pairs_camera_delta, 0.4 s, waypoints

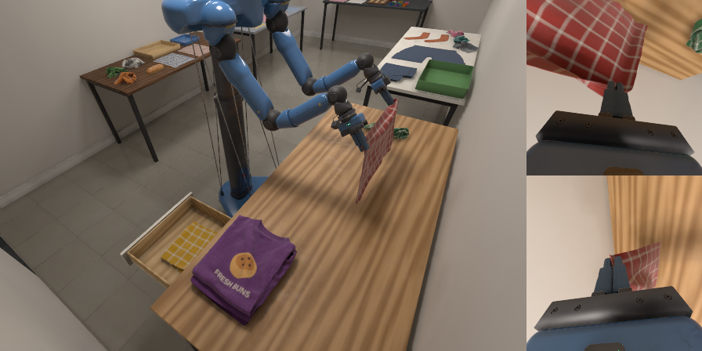R 389 -109 1036, 49 87 9, -63 29 72, 6. L 602 -350 1271, 61 77 20, 44 -54 72, 2. Base. Camera 1798, -4 -73 -68

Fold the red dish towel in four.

R: position x=+37 y=+17 z=-20 rotation rx=-0.5 ry=+0.5 rz=-0.6 grip=-6 | L: position x=+37 y=+18 z=-20 rotation rx=-0.4 ry=+0.3 rz=-0.5 grip=-2 | base forward=+0 left=+0 turn_left=+0.0
